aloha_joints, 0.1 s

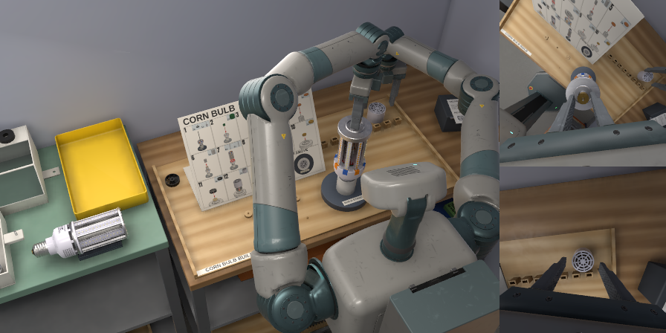R joints 96 41 -101 60 -83 87 -146, 748 -419 81, 0 0 -100, -27 -96 0, 81. L joints 135 -8 -108 77 140 -82 123, 497 -166 332, 0 1 -100, 76 -64 -1, 38. Torso joints 571. Base. Camera -465 514 1468, 61 -23 -76, -38 -93 -2
[2.362, -0.137, -1.893, 1.341, 2.436, -1.430, 2.146, 0.30, 1.681, 0.709, -1.756, 1.045, -1.444, 1.512, -2.545, 0.63, 0.571, 0.000, 0.000, 0.000]

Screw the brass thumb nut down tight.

[2.265, -0.107, -1.759, 1.344, 2.300, -1.509, 1.644, 0.14, 1.681, 0.708, -1.756, 1.044, -1.444, 1.512, -2.545, 0.63, 0.571, 0.000, 0.000, 0.000]
